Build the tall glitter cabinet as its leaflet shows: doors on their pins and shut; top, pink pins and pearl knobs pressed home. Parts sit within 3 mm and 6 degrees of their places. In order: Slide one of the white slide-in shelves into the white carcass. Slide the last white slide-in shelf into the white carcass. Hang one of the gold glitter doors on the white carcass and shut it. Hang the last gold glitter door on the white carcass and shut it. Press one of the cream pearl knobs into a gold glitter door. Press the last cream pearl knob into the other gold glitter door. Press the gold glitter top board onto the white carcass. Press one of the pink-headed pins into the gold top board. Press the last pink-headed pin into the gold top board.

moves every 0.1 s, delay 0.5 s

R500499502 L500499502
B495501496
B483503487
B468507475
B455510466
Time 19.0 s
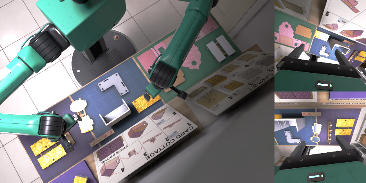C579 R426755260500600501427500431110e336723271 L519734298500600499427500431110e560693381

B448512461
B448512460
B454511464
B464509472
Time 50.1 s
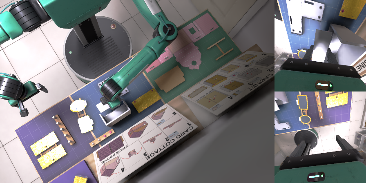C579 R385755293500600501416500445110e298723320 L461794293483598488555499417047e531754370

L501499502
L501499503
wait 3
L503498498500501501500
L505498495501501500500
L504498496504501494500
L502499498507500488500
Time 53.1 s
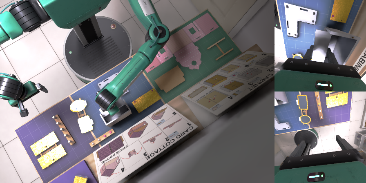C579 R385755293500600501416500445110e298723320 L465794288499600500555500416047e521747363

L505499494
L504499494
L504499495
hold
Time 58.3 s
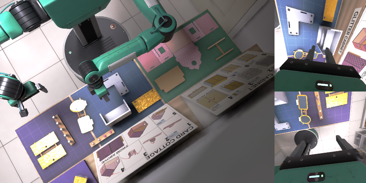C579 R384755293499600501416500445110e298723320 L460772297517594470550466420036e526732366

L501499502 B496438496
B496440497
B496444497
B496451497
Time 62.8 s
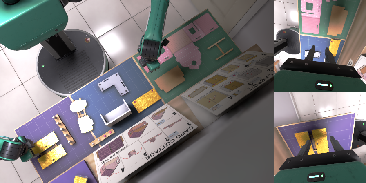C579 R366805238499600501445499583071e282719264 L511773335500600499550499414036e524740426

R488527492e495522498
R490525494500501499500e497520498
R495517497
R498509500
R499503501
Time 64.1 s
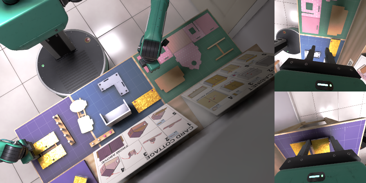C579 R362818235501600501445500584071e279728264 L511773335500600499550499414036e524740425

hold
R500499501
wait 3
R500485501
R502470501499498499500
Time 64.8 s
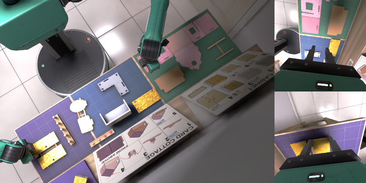C579 R362818235501600501445500584060e280728264 L511773335500600499550499414036e524740425

R511456504495494497500
R521450508490490495500e499481504
R534453512484485493500e505480502
R545460515479480492500e511482499
R551468518475478493500
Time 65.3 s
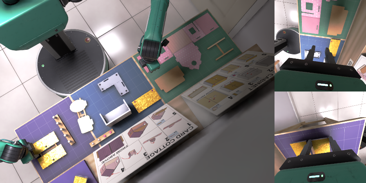C579 R362816235501600501445499584060e279727264 L511773334500600499550499414036e524740425

R553473520474478494500
R554476523473478495500
R554476525471479496500e543483492
R553479527470481498500
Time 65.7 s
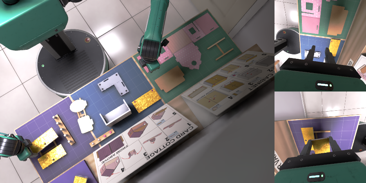C579 R371797237508599488435515574060e278720266 L511772335500600499550499414036e524740425

R552480530470483500500
R551483532470485502500
R550484533469486503500
R549487536468488504500e585490509
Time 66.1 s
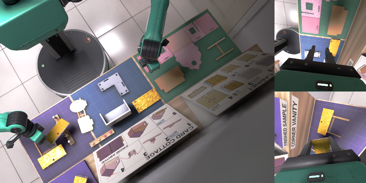C579 R393785246526587458418543538060e288713264 L511773335500600499550499414036e524740425

R548490538468490504500e589491517
R547493539468492505500
R546496539468494506500
R546501539469496507500
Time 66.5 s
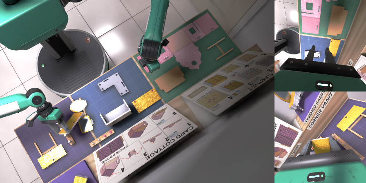C579 R415777258541562433414550494060e313707261 L511773335500600499550499414036e524740425

R544505536470498506500
R535510525477499505500
R525512513485500503500
R513510502493500502500
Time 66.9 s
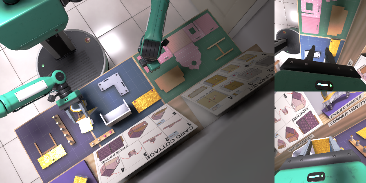C579 R436773273550530418414533460060e351704268 L512773335500600499550499414036e524740425

R505506498
R500502498
hold
hold
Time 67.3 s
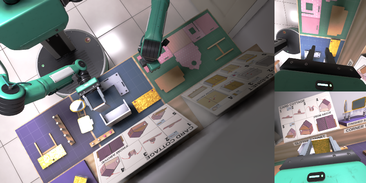C579 R455776287552498414415506448060e383709286 L512773335500600499550499414036e524740425

hold
hold
hold
hold
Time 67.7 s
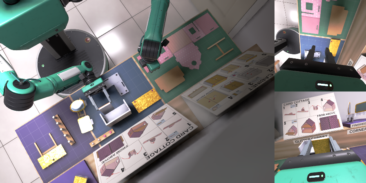C579 R459779287552494415415501448060e388712289 L511773335500600499550499414036e524740425

R498499499
hold
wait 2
R499504496500499500500
R500509492500498501500
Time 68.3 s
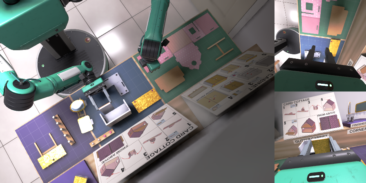C579 R459779288552494415415501448060e388712289 L512773335500600499550499414036e524740425

R500509493
R500506497
hold
hold
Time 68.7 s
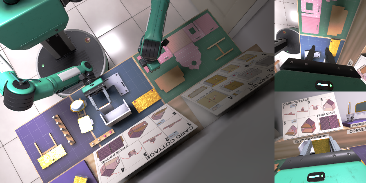C579 R459779287552494415415501448060e388712289 L512773335500600499550499414036e524740425

R498499500
hold
hold
hold
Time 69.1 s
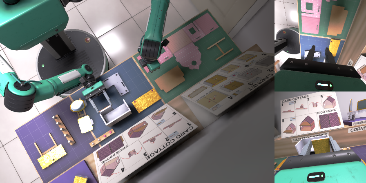C579 R459782285553495416416500446060e388714288 L512773335500600499550499414036e524740425

R499500501500500501500
R499502501
R499503501
R499504500
R500504499501500501500
R500504498503500502500
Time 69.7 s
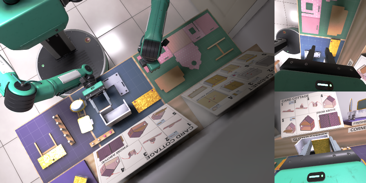C579 R459783285553495416416500446060e388714288 L512773335500600499550499414036e524740425

R500503498
hold
R499500500
R499500500501500501500
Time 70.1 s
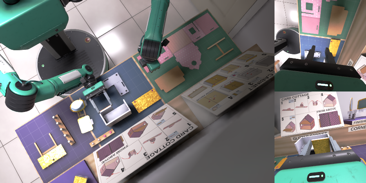C579 R460785285554495416416499446060e388715289 L512773335500600499550499414036e524740425

hold
hold
R499500500500500500510
R499500500500500500508
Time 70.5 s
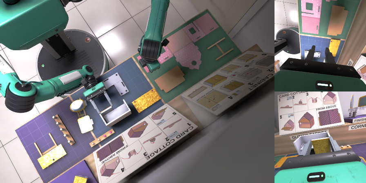C579 R460786284553498416416499447060e388715288 L511773335500600499550499414036e524740425

hold
hold
hold
hold
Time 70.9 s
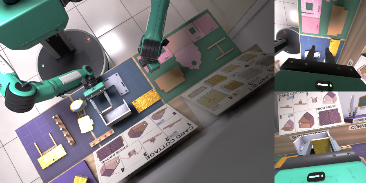C579 R460786284553498416415499447060e388715288 L512773335500600499550499414036e524740425

R498499501 L500499501
R498499502 L509499507
R496499504501500500500 L521499514
R489499512503500500500 L533499523
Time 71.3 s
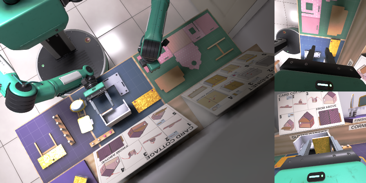C579 R460786284553498415415499447068e388715288 L512773335500600499550499414036e524740425

R480498515506500499500 L538499527e498498526
R471499501517501496500 L533499523e498498520
R466500481528502493500 L523499516e499499512
R464501470533504492500 L510499506e500500504
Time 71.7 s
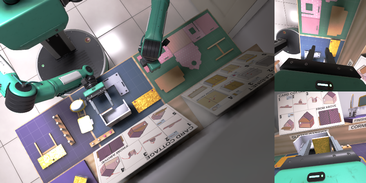C579 R460786284553499415415499447068e388715288 L512773335500600499550499414036e524740426

R463503469534506492500 L502498502e501499500
R465504472534508493500
R466504473533511494500
R467504473532513495500
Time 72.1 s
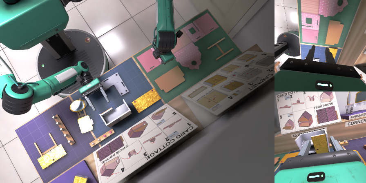C579 R453786288553508416415507447068e383714284 L528773346499600498550499414036e523739437

R466506471532515496500
R466507471531516497500
R466507472530517499500
R466508472530520501500
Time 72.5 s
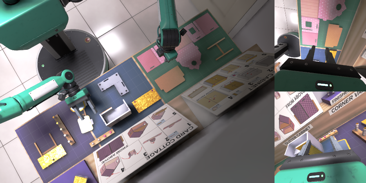C579 R438788275548543424414539467068e353712266 L531773347500600499550499414036e523739438

R467508472529521502500
R468509471528522504500e477507500
R468511471526523506500
R470514469524523508500
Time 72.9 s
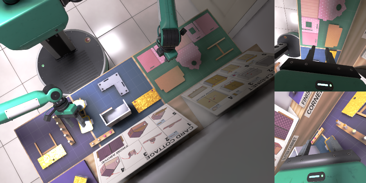C579 R426790265538569439413550502068e325715259 L531773347500600499550499414036e523739439

R473518469523522509500
R480521473518518507500
R489520482510511505500
R495514491504505503500
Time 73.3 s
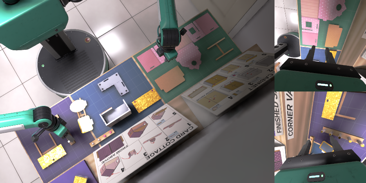C579 R411794251520593469422534553068e309719258 L531773347500600499550499414036e523739439

R498508498501502501500
R499503500
hold
R499500500
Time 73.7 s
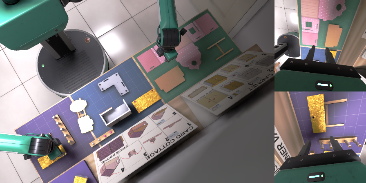C579 R401801238504600497441504581068e309725257 L531773347500600499550499414036e523739439

hold
hold
hold
hold
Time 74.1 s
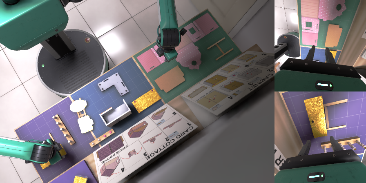C579 R400805235501600501445500584068e310728257 L531773347500600499550499414036e523739439

R499511501
R500522502500500501500
R500527502
R500523501500499500500
R499516501
R499507501
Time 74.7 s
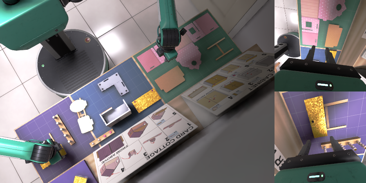C579 R400806235501600501445500584068e310728257 L531773347500600499550499414036e523739439

R499502501
R499500501
R499499501500500500460
R499499501500500500460
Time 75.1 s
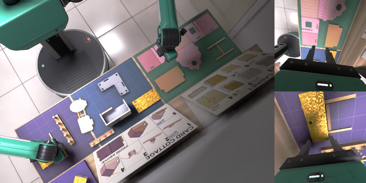C579 R400816236500600501445499583068e312733256 L531773347500600499550499414036e523739439

R499499501500500500460
R499499500500500500490
R499499500500500500490
R499499500500500500490
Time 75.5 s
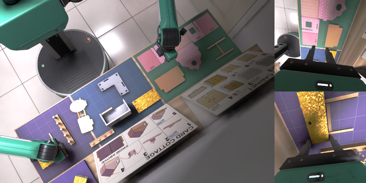C579 R400818236500600501445499583068e313734256 L531773347500600499550499414036e523739439

R499499501
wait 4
R499485502499501499500e498489501
R498469506
R499457518496504498500
R502454531493509496500
R514455537487516492500
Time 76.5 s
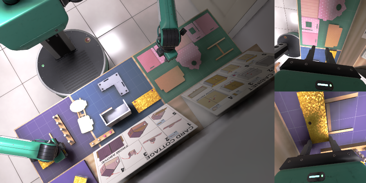C579 R400818236500600501445499583060e313734256 L531773347500600499550499414036e523739439

R527462536484521489500
R538468534482524485500
R543474531481525482500
R544478529482525480500e544484504
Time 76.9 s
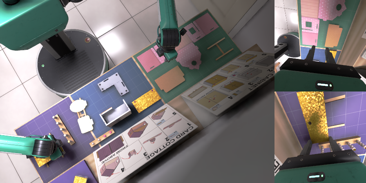C579 R400805241502600497449504586060e310727257 L531773347500600499550499414036e523739439

R544479527483524477500e548488505
R542481526483523475500
R540483526484521473500
R539485527485520472500
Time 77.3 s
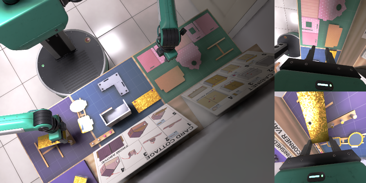C579 R410791254513596475474528593060e312717258 L531773347500600499550499414036e523739439

R537486527486518471500
R536488528487515469500e557515517
R535490530487513467500e560510524
R534493532487511467500e564497535
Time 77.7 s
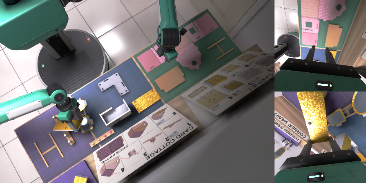C579 R431782267528576441525553581060e332711260 L531773347500600499550499414036e523739439

R533496533487509466500e567493545
R533500532488506466500e564495551
R531504530489504466500e557508549
R526508522491502472500e543522538
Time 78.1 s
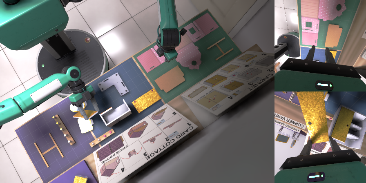C579 R445777277537552423561549562060e356716266 L531773347500600499550499414036e523739439

R520511513494501480500
R512509504497500489500
R504506499
R500502498
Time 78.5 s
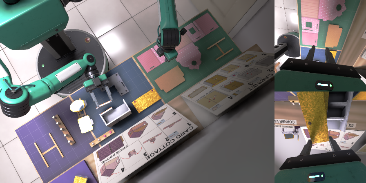C579 R462776292542512410588517544060e383715283 L531773347500600499550499414036e523739439

R499500499500500500500
hold
hold
hold
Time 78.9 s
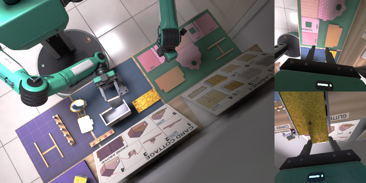C579 R470780297542494409591498542060e396724295 L531773347500600499550499414036e523739438

R501501496500499500500
R505503493
R504504493
R502504497
hold
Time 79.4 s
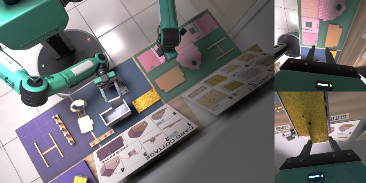C579 R470781296542494409591498542060e396724295 L531773347500600499550499414036e523739438

hold
R498499501
hold
hold
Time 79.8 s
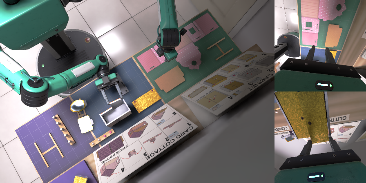C579 R472782294542494410590498543060e396725295 L531773347500600499550499414036e523739438

hold
R499500500
R499502500500499500500
R500503500500498501500
R500504499500497501500
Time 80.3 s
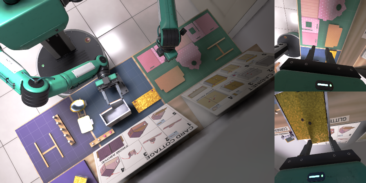C579 R472783294543494410590498543060e396726295 L531773347500600499550499414036e523739438

R499503499501496501500
R499502498501496501500
R500500498501496500500
R500500498501495500500
R500500498501495501500
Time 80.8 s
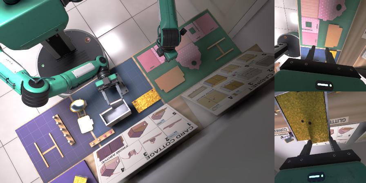C579 R473784294544495410590499544060e396726294 L531773347500600499550499414036e523739438

R500501498501495501500
R500500499501497501500
R499500500
hold
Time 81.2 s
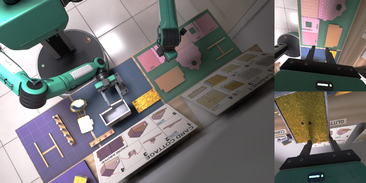C579 R473786293550496413587499550060e395725293 L531773347500600499550499414036e523739438

hold
R498500500500499500510
R498499500500499500508
R499499500
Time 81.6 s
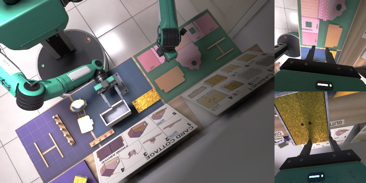C579 R473786292555498416584499555060e393724291 L531773347500600499550499414036e523739438

hold
hold
hold
R498499501 L494499494
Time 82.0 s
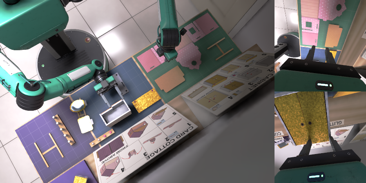C579 R473786292555498417583499555070e393724291 L531773347500600499550499414036e523739438

R497499503 L486499483
R492499508500500502500 L476499470500500500497
R485499516499500505500 L467500459500499500500
R480499516497500513493e502487506 L462500452
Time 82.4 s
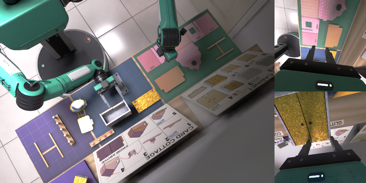C579 R473786292555498417583499555068e393724291 L531773347500600499550499414036e523739438

R480500506494499525500 L461500450
R481501496493498533494e495483501 L461499451500499500500e496498446
R481502492492497536500e491467503 L460500450e493497445
R482504492492495536494e492462508 L460500450500499500497
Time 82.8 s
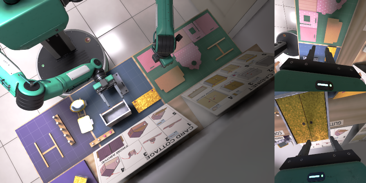C579 R471786294555499417583501555068e393723291 L524773338500600499551499414033e524739432

R483504492492494535500e487474499 L461501452
R484504492493492535494e482483490 L461499451
R483505491493490535500e482481492 L460500450499499499500
R484505491493489534495e484480495 L461500451
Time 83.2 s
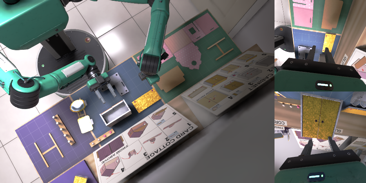C579 R463787296555513417575537555056e391715292 L508773317499600499552500415033e523740410

R485505492493487533500e485480498 L462500453
R485505490493485533494e483480497 L467501458
R485505489494484533500e483481498 L474504468
R486505488494483533495e482485494 L483506480
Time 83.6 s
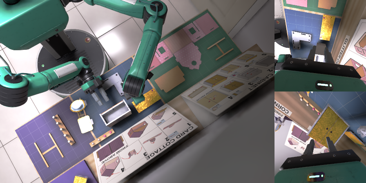C579 R456789293553531421538574555044e386703292 L492774296499600500553500415030e517739386

R487506489495481531500e478495485 L492507492
R487506487495480531500e472505475 L498505499
R488507485496479530500e469511471
R489507483496477529500e469514471
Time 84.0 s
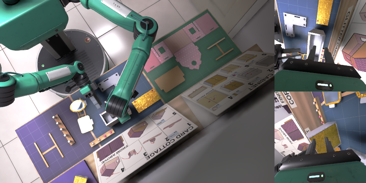C579 R450792288549548427487586549033e379694291 L477775276500600500553500415030e507737366

R489507482497475528500e469517472
R490506481497474527500e470519474
R492508479498473527500e475517479 L499499501500499500500
R495508475499472525500e479517483
